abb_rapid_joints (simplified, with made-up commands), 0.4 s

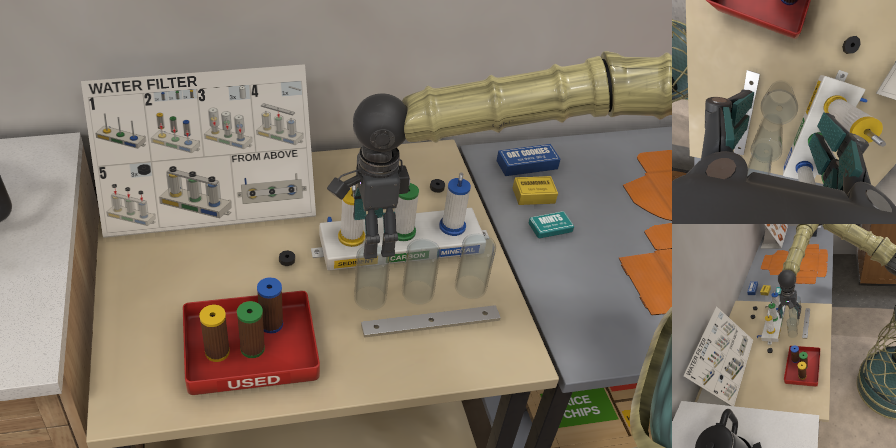R joints 135 59 42 109 108 77 -10, 686 -391 165, 0 -1 -100, 75 -66 0, 83. Torso joints 563. Camera 135 426 1132, 44 -57 -70, -78 -63 2
MoveAbsJ [135.1,58.6,41.8,108.6,108.4,76.6,-10.3], v10, fine, tool0;
g_MoveTo 82.8;
Set_torso [562.6];

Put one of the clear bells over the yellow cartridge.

MoveAbsJ [133.7,58.8,41.1,109.9,107.3,74.6,-9.2], v80, fine, tool0;
